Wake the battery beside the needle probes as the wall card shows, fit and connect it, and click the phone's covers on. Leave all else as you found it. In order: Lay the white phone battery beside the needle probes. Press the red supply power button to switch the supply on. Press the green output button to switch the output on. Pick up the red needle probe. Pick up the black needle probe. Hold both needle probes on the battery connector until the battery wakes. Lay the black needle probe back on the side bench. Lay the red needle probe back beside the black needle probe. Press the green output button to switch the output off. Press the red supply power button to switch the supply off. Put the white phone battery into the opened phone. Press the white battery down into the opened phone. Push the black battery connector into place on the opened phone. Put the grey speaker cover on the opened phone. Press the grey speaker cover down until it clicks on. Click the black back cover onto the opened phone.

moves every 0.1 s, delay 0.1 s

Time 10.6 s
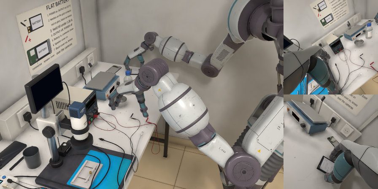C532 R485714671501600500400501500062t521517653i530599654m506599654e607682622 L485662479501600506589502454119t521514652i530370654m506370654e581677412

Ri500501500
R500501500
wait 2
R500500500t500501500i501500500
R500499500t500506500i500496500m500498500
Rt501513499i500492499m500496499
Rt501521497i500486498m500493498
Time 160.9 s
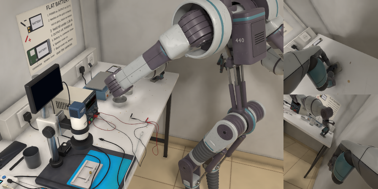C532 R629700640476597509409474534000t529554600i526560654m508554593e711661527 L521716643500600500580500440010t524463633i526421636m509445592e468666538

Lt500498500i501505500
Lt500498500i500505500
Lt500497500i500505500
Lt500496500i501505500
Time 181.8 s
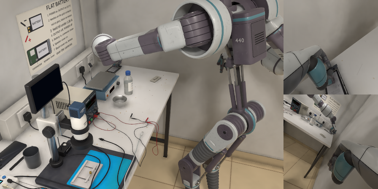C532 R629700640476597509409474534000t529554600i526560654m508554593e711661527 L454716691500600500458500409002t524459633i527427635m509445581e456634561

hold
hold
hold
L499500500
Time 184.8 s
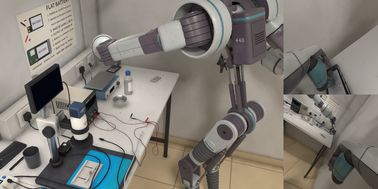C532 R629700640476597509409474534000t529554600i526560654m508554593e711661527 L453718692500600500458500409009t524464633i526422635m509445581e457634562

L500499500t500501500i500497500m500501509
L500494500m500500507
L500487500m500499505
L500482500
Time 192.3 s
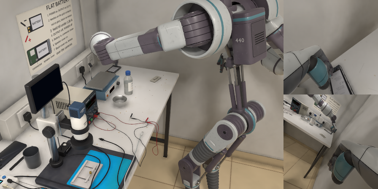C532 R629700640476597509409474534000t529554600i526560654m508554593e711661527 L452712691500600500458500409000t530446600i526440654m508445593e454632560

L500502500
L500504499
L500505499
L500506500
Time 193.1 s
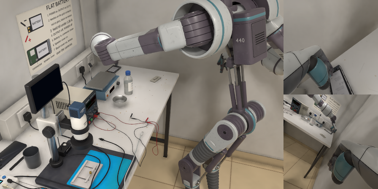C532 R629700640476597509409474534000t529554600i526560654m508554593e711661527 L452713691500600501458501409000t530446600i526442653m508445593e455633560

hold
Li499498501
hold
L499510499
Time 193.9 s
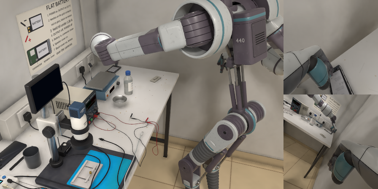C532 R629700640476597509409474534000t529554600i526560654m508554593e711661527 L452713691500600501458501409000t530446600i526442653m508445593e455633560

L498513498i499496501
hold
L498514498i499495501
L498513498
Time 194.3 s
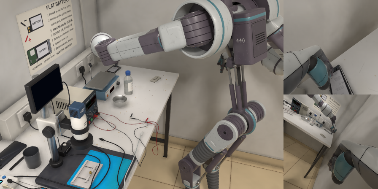C532 R629700639476597509409474534000t529554600i526560654m508554593e711661527 L452713691501600501458501409000t530447600i526442653m508445593e456633561

Li499494502
hold
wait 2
L499509498i498494502
L499505498
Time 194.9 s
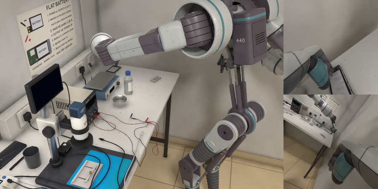C532 R629700639476597509409474534000t529554600i526560654m508554593e711661527 L452713691501600501458501409000t530446600i526441653m508445593e456633560

L499500499e497495499
L499497500
L499496501i499496501
L499498500i500501500
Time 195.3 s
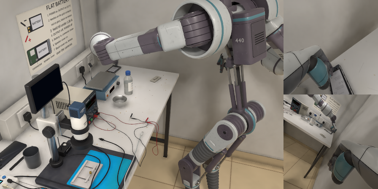C532 R629700640476597509409474534000t529554600i526560654m508554593e711661527 L451712690500600500458500409000t530446600i525437655m508445593e454632560

Li500503499
hold
hold
Li500501500
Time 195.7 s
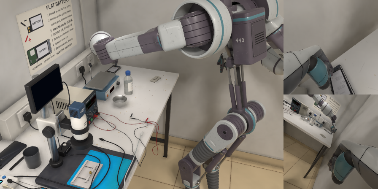C532 R629700640476597509409474534000t529554600i526560654m508554593e711661527 L451711691500600500458500409000t530445600i526440654m508445593e454631560

hold
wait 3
L500502500
L500503500
hold
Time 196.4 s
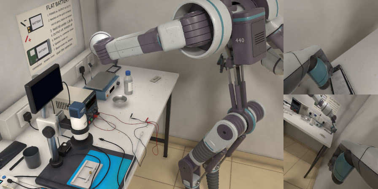C532 R629700640476597509409474534000t529554600i526560654m508554593e711661527 L451711691500600500458500409000t530446600i526440654m508445593e454631560

hold
hold
L508500501
L516501502
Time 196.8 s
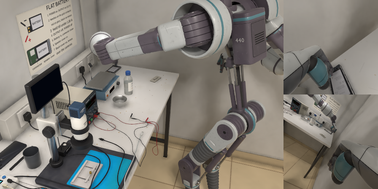C532 R629700640476597509409474534000t529554600i526560654m508554593e711661527 L451712691500600500458500409000t530446600i526440654m508445593e454632560

L520501503
L518501503
L516502503
L514505502
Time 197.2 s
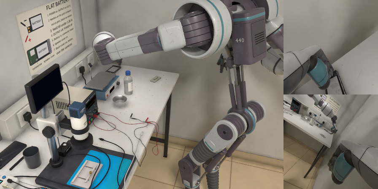C532 R629700640476597509409474534000t529554600i526560654m508554593e711661527 L459712692500600500458500409000t530446600i526440654m508445593e454632560

L508507501
L502507500
L500505500
hold
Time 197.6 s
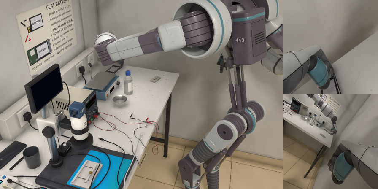C532 R629700640476597509409474534000t529554600i526560654m508554593e711661527 L462714692500600500458500409000t530446600i526440654m508445593e455634560

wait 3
L499501499
L499501498
hold
L499501498i500501500
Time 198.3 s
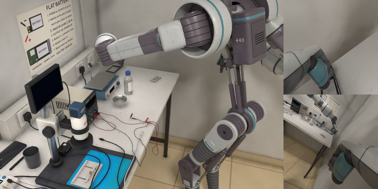C532 R629700640476597509409474534000t529554600i526560654m508554593e711661527 L462714692500600500458500409000t530446600i526440654m508445593e455634560

hold
hold
hold
Li500501500
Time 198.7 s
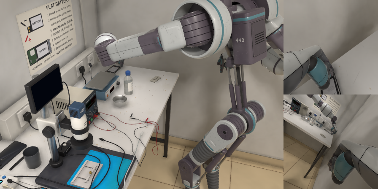C532 R629700640476597509409474534000t529554600i526560654m508554593e711661527 L462714691500600500458500409000t530445600i526440654m508445593e455634559

Li500502499
Li500501500
hold
hold
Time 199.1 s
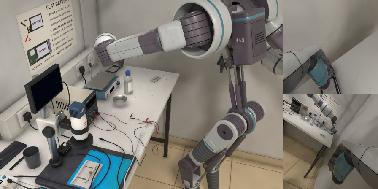C532 R629700640476597509409474534000t529554600i526560654m508554593e711661527 L462714691500600500458500409000t530446600i526440654m508445593e455634559

L500501504
L499501507e504497509
L493501509i500501500e505496512
L487501509
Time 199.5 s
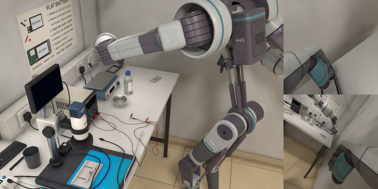C532 R629700640476597509409474534000t529554600i526560654m508554593e711661527 L461714693500600500458500409000t530445600i526442653m508445593e456634561

L484501509i500499500
L481501509
L481501509
L482501508i500499501
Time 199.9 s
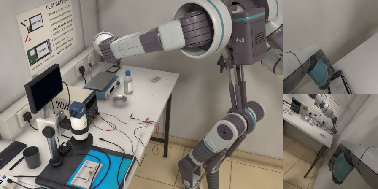C532 R629700640476597509409474534000t529554600i526560654m508554593e711661527 L454715697501600500458500409000t530446600i526441653m508445593e459633567

L484501507
L485502505
L490502502
Li499497501
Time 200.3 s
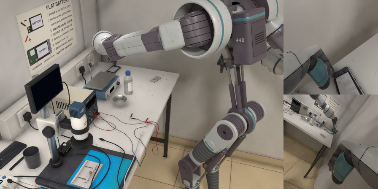C532 R629700640476597509409474534000t529554600i526560654m508554593e711661527 L448714700501600500457501410000t530445600i526442653m508445593e464632573

hold
L499502499i499497501
hold
hold
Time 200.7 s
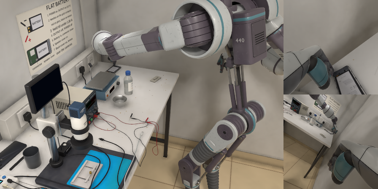C532 R629700640476597509409474534000t529554600i526560654m508554593e711661527 L448714699500600500457500409000t530445600i526440653m508445593e464632573

hold
L499502499
hold
L499502499
L499502498i499498501
hold
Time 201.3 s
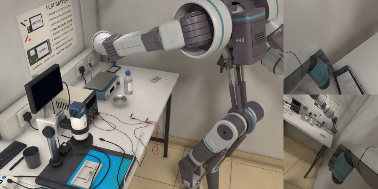C532 R629700640476597509409474534000t529554600i526560654m508554593e711661527 L448714699500600500457500409000t530445600i526440654m508445593e464632573

L498502498
Li500502499
Li500502499
hold
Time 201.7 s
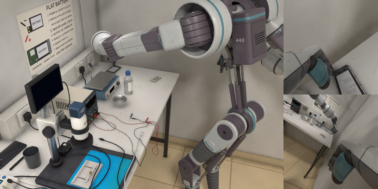C532 R629700640476597509409474534000t529554600i526560654m508554593e711661527 L447714699500600500458500409000t530445600i525438654m508445593e463632572

hold
Li500503499
Li500504499
Li501505498
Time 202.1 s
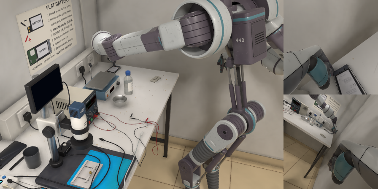C532 R629700640476597509409474534000t529554600i526560654m508554593e711661527 L447714699500600500458500409000t530445600i526441653m508445593e463632572

Li501505498
hold
L502497499i500503499
L504494498
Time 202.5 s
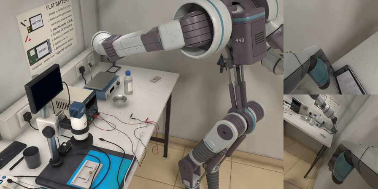C532 R629700640476597509409474534000t529554600i526560654m508554593e711661527 L447715699500600500458500409000t530445600i527445652m508445593e463632572

L505492494i500501500
L506494489i500499501
L507498485i500497501e485498480
L508500485i500498501e487499480
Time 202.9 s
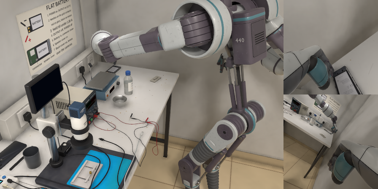C532 R629700640476597509409474534000t529554600i526560654m508554593e711661527 L449712695500600500458500409000t530446600i526442653m508445593e459632567

L507501487e490501484
L505504490
L503504495
L500504498i500501500
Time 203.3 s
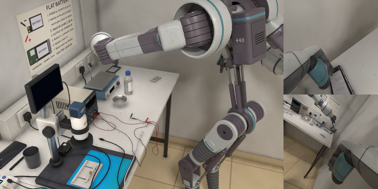C532 R629700640476597509409474534000t529554600i526560654m508554593e711661527 L452712690500600500458500409000t530445600i526440654m508445593e455632560

L500505500
L500506500
hold
hold
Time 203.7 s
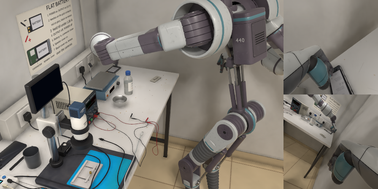C532 R629700640476597509409474534000t529554600i526560654m508554593e711661527 L452713690500600501458501409000t530446600i526441653m508445593e455632560

Li499500500
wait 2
L499503499
L499501499
L499498500
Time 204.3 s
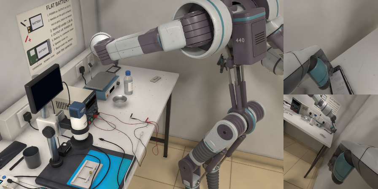C532 R629700640476597509409474534000t529554600i526560654m508554593e711661527 L452713690500600501458501409000t530446600i526440654m508445593e455632560

L500497500
L500497500
hold
hold
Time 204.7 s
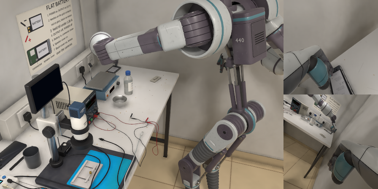C532 R629700640476597509409474534000t529554600i526560654m508554593e711661527 L452712690500600500458500409000t530446600i526440654m508445593e454632559

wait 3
L500500500
hold
L500499501
hold
L500500500
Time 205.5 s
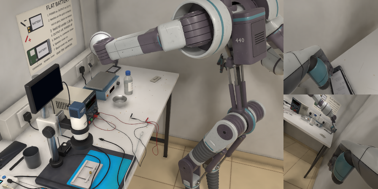C532 R629700640476597509409474534000t529554600i526560654m508554593e711661527 L452711690500600500458500409000t530446600i526440654m508445593e454632559

hold
hold
L498499503
L497497507
L495497512
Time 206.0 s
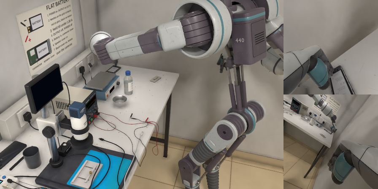C532 R629700640476597509409474534000t529554600i526560654m508554593e711661527 L451711691500600500458500409000t530446600i526440654m508445593e454632560

L493500514
L492501515
L493501515
L495503511
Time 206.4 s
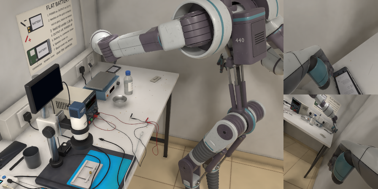C532 R629700640476597509409474534000t529554600i526560654m508554593e711661527 L448710697501600500458500409000t530446600i526440654m508445593e459631567

L498508505
L498510501
L500509501
L500506500
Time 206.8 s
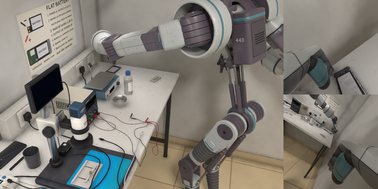C532 R629700640476597509409474534000t529554600i526560654m508554593e711661527 L447714699500600500458500409000t530446600i526440654m508445593e463632572

hold
hold
L499501499
hold
L499501498i500501500
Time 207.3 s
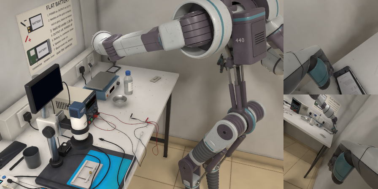C532 R629700640476597509409474534000t529554600i526560654m508554593e711661527 L447714699500600500458500409000t530446600i526440654m508445593e464632573

L499501498
L499501498
L499501498
L499501498
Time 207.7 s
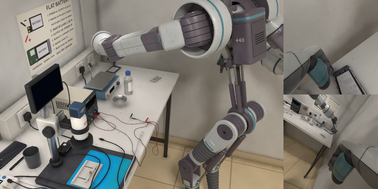C532 R629700640476597509409474534000t529554600i526560654m508554593e711661527 L447714698500600500458500409000t530446600i526440654m508445593e463632572

hold
Li500501500
hold
Li500502499
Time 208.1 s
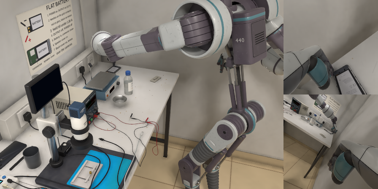C532 R629700640476597509409474534000t529554600i526560654m508554593e711661527 L447714698500600500458500409000t530446600i526440654m508445593e463632571

hold
Li501503499
hold
Li500503499
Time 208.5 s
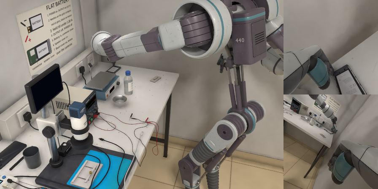C532 R629700640476597509409474534000t529554600i526560654m508554593e711661527 L447714698500600500458500409000t530445600i526442653m508445593e463632571

L500500500i500502499
L500499501i500501500
L500497503i500501500
L500491503
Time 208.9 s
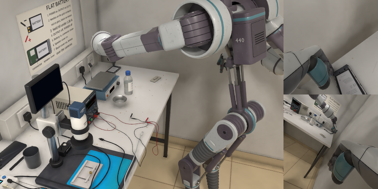C532 R629700640476597509409474534000t529554600i526560654m508554593e711661527 L447714698500600500458500409000t530445600i526443653m508445593e463632571

L501488500i500498501e493492496
L503490494i500499500
L506495489
L507498486
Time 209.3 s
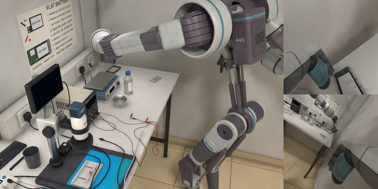C532 R629700640476597509409474534000t529554600i526560654m508554593e711661527 L448710697500600500458500409000t530445600i526441653m508445593e460630570

L508499485i500501500
L508500485i500500501
L507500486
L505500491
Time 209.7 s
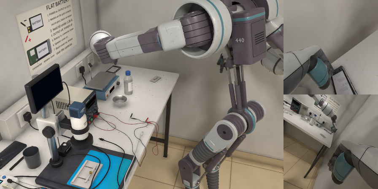C532 R629700640476597509409474534000t529554600i526560654m508554593e711661527 L451710691499600500458500409000t530445600i526439654m508445593e455631561

hold
L500504500
L499506501
L500505500
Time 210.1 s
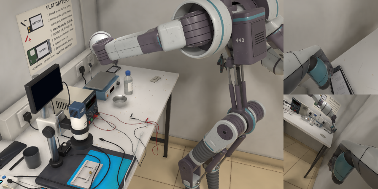C532 R629700640476597509409474534000t529554600i526560654m508554593e711661527 L452711689500600500458500409000t530445600i526440654m508445593e453631558

hold
hold
hold
hold
hold
